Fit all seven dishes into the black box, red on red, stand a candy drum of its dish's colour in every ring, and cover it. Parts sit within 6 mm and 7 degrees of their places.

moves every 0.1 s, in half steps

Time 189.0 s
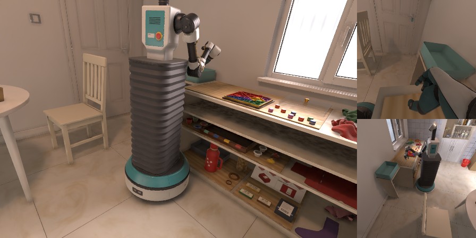C524 R549560675462592490470498595025t515519625i515574625m507544574r490540566l479539559e535551600

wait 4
R497496497
hold
hold
R496498498
hold
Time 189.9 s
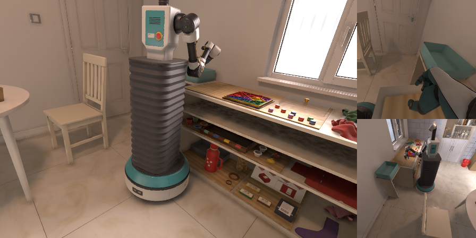C524 R549560675462592490469498595025t515519625i515574625m507544574r490540566l479539559e534551600

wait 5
R502496499
R517496492500506497500
R539496481501512494500
R566498467501520492500
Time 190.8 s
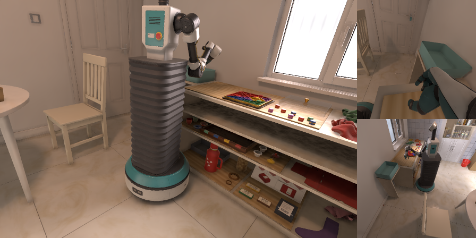C524 R552560673463593491473498596025t515519625i515574625m507544574r490540566l479539559e537551597

R589496457504524489500
R607498448503530487500
R619496443503532485500
R624498441500534484500
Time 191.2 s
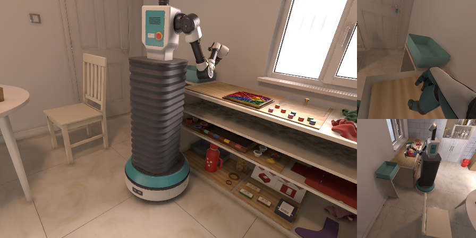C524 R572560664470595499491498600025t515519625i515574625m507544574r490540566l479539559e553550580

R624496441499534483500
R623496442499536483500
R623498445499536483500
R623506445497534484500
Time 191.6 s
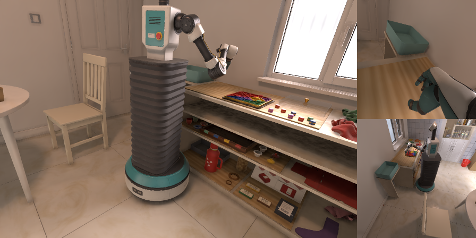C524 R597560653481598504515498599025t515519625i515574625m507544574r490540566l479539559e569541561

R617518447497532484500
R594536458497526487500
R566550470498520491500
R534548485
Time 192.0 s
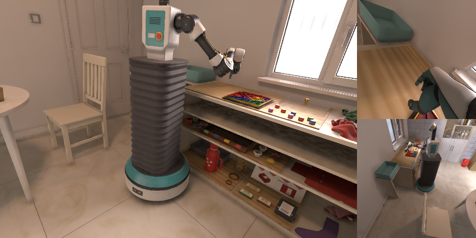C524 R617566645490599505532498595025t515519625i515574625m507544574r490540566l479539559e573536553

R513538494499504496500
R502522499
R499510498499502498500
hold
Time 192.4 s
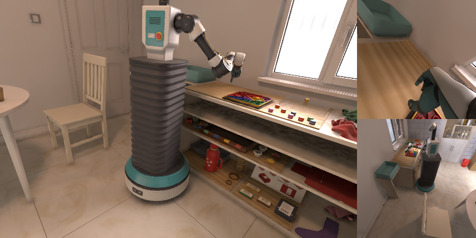C524 R619572644491599505534498594025t515519625i515574625m507544574r490540566l479539559e572537553

hold
hold
B500498499
B499493496
B497485491
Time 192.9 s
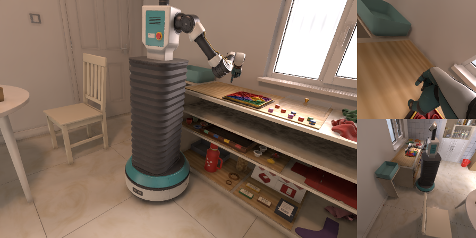C524 R620572643491600505535498594025t515519625i515574625m507544574r490540566l479539559e572537552

B496477486
B494470482
R500498497 B493465479
B492460476
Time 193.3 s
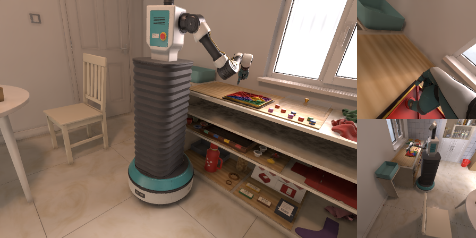C524 R633572627491599505539499592025t515519625i515574625m507544574r490540566l479539559e580537539

B492458475
B491456474
B492456474
B492458474
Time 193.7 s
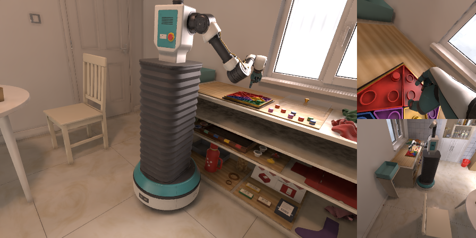C524 R649572603492599506546498589025t515519625i515574625m507544574r490540566l479539559e590538520

B492462476
B493466479
B495472483
B496479487
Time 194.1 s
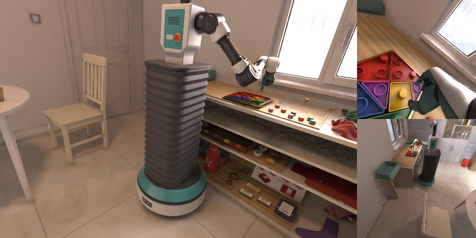C524 R661572584492599507551498586025t515519625i515574625m507544574r490540566l479539559e597538503

B498487492
hold
hold
hold
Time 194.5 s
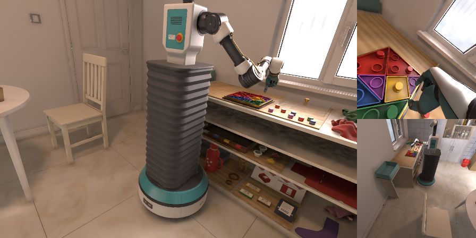C524 R664572578492599507553498585025t515519625i515574625m507544574r490540566l479539559e599538500

hold
hold
hold
hold
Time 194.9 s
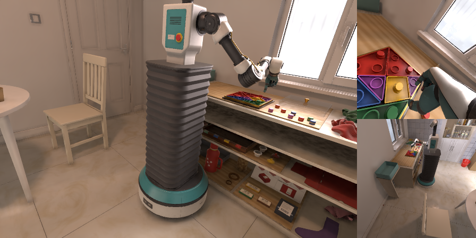C524 R664572578492599507553498585025t515519625i515574625m507544574r490540566l479539559e599538499

hold
hold
R512496490499504498500
R530496476499510496500
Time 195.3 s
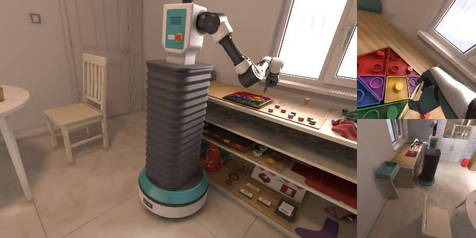C524 R664572578492599507553498585025t515519625i515574625m507544574r490540566l479539559e599537499

R553498460497516493500
R567502449494520492500
R576516441492522491500
R574532443492524491500
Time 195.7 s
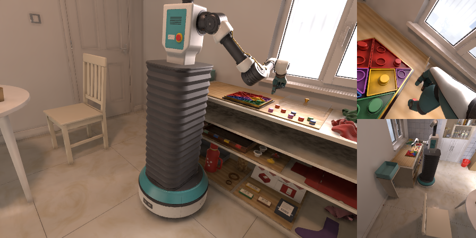C524 R677573568498600504563498578025t515519625i515574625m507544574r490540566l479539559e602534497

R557550456495518494500
R534558475496510495500
R512552490497504497500
R503536497
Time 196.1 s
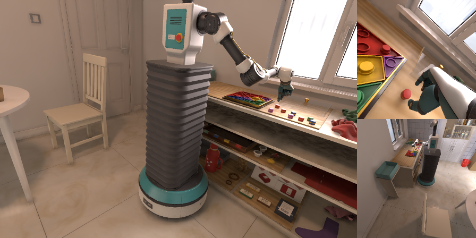C524 R686584562501600501570499572025t515519625i515574625m507544574r490540566l479539559e601536501

R499518498
R497508500
hold
hold
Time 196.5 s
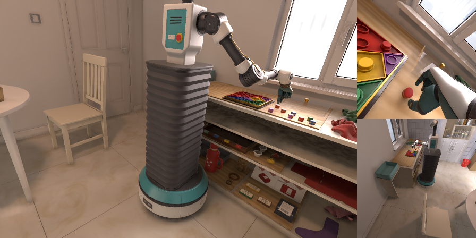C524 R686587562501600501570498572025t515519625i515574625m507544574r490540566l479539559e600537502

hold
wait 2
R494508505
R493518508
R493524508
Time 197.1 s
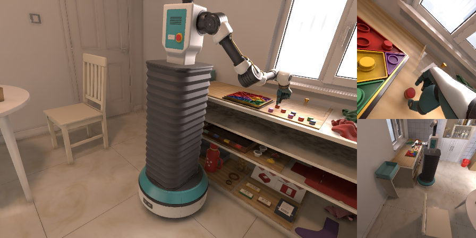C524 R686590563501600501570498572025t515519625i515574625m507544574r490540566l479539559e600538503

R497522503
R498516501
R498508501
R498502501
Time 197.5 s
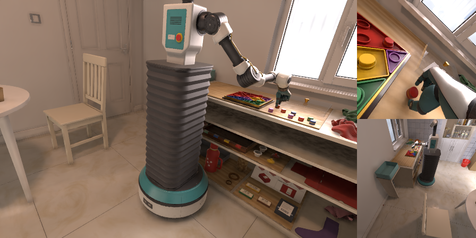C524 R686593563501600501570498572025t515519625i515574625m507544574r490540566l479539559e599539505

hold
R497496500
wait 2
Rt500506500i500495500
hold
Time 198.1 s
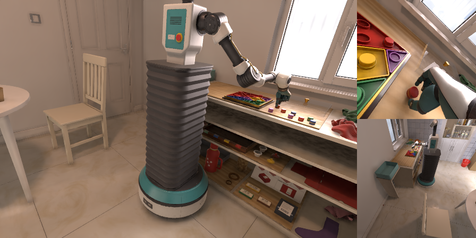C524 R686593563501600501570498572023t515520625i515573625m507544574r490540566l479539559e599540505

Rt500506500i500495500
Rt500505500i500495500m499500501
Rt500505500i500495500
Rt500501500i500498500
Rt500505498i500495498m500500499r500500499
Rt501508498i501492498m500500497r500500497l500500497
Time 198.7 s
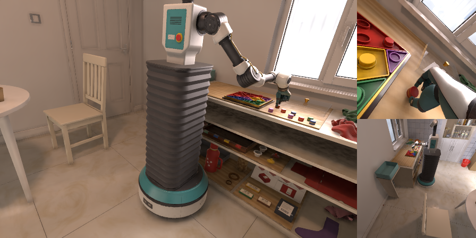C524 R686593563501600501570498572014t515526624i515568625m506544574r490540565l479539559e599539505

R498486501l501500497
R498466501t501508498m500500497r500500497
R491444515t500508498m500500497r500500497l501501498
R477432539i501492498m500500497l500500498
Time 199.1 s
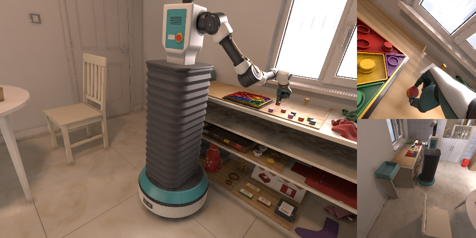C524 R685586564502600501570498572014t515527624i515568625m506544570r490540561l479540555e600538504

R461442573m500500497r500500497l500500498
R447464604m500500497r500501497l500501498
R440484623
R438494627m500500497l500501499
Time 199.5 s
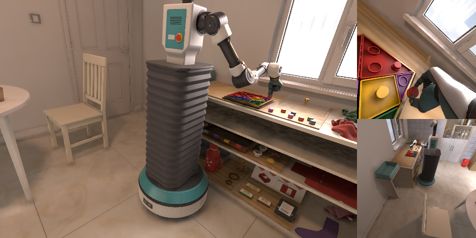C524 R675581584501600501570498572014t515527624i515567625m506544566r490541558l479541553e596544516

R438496627
R438496627r500501499l500501499
R436496628
R437496625
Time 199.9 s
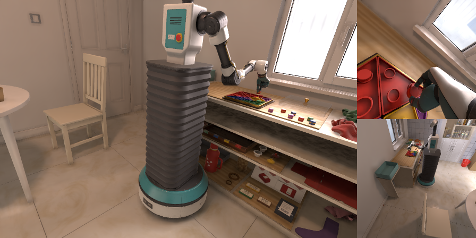C524 R665581605501600501570498572014t515527624i515567625m506544564r490542558l478542552e586548540

R440502617
R450506597
R464514570
R479520538
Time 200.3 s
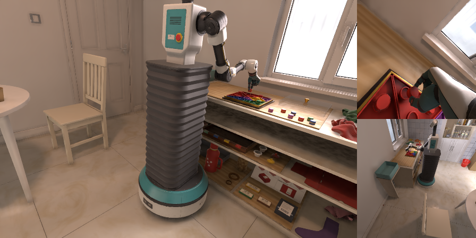C524 R655583626501600501570499572014t515527624i515567625m506544564r490542557l478542552e578546557

R490520516
R495512504
R497504500
hold
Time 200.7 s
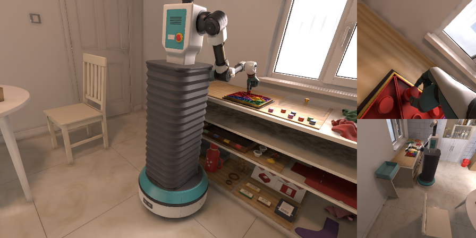C524 R655586627501600501570498572014t515527624i515567625m506544564r490542557l478542552e577546558

hold
hold
R497496500
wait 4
R496500498
R496502498
R496508498
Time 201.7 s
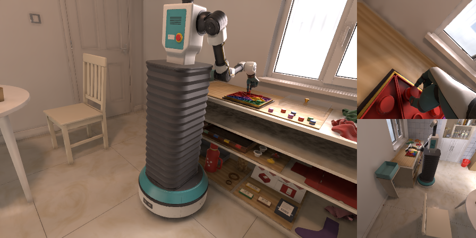C524 R654586627501600501570498572014t515527624i515567625m506544564r490542557l478542552e577546558

R499510498t502508499r500501500
R499512498
R497508500502502499500
R497504500
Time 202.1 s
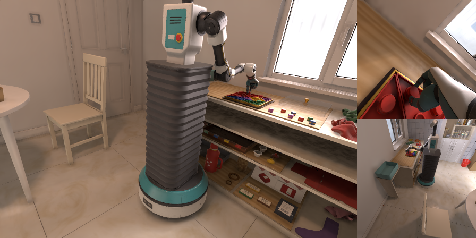C524 R655589627501600501570498571014t516527625i515567625m506544564r490542557l478542552e577547557

R497502500
hold
hold
hold
R497494500t500504499i500496499
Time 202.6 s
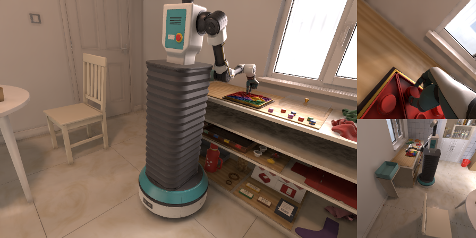C524 R655590627502600502570498571014t516527625i515567625m506544564r490542558l478542552e576547557

Rt499500500i500499500
R497492500t500498500i500502500
R497492500t500496500i500504500
R497482500t500492500i500507500m500500503r500500502l500500501
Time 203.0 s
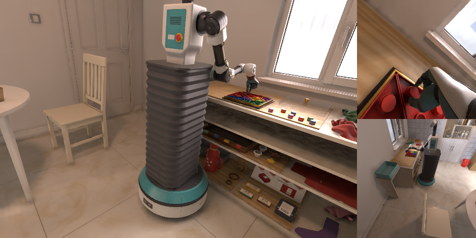C524 R654589627502600501570498571018t516524625i515569625m506544564r490542558l478542552e576547557

R499472496t500494500i500505500m500500506r500500503l500498504
R507466474t499497500m500500506r500498506l500499503
R517470445m500500506l501498505
R528480411r500498503
